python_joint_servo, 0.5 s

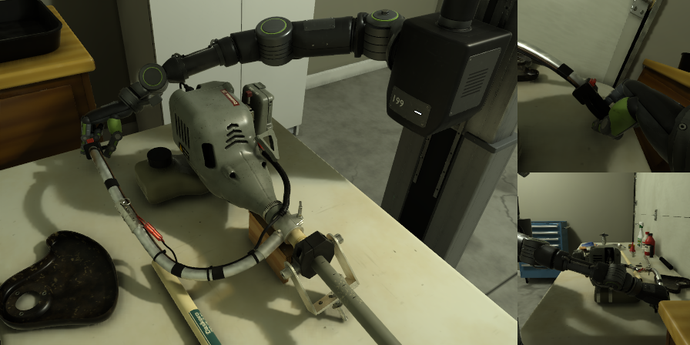R joints 81 45 81 35 -42 -22 -16, 718 -359 51, 39 33 -86, 90 -32 29, 22, tips 15 23 112, 18 73 113, 7 49 65, -12 46 60, -25 44 54. Torso joints 646. Camera 843 511 639, -43 -65 -62, -85 53 3
arm.servo_j([1.416, 0.791, 1.405, 0.608, -0.726, -0.385, -0.278])
arm.gripper.move(0.022)
arm.move_thumb(0.015, 0.023, 0.112)
arm.move_index(0.018, 0.073, 0.113)
arm.move_middle(0.007, 0.049, 0.065)
arm.move_ring(-0.012, 0.046, 0.060)
arm.move_little(-0.025, 0.044, 0.054)
torso.move(0.646)

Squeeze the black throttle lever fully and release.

arm.servo_j([1.416, 0.778, 1.410, 0.581, -0.722, -0.406, -0.286])
arm.gripper.move(0.043)
arm.move_thumb(0.017, 0.005, 0.112)
arm.move_index(0.017, 0.094, 0.110)
arm.move_middle(0.007, 0.048, 0.069)
arm.move_ring(-0.012, 0.046, 0.062)
arm.move_little(-0.025, 0.044, 0.056)
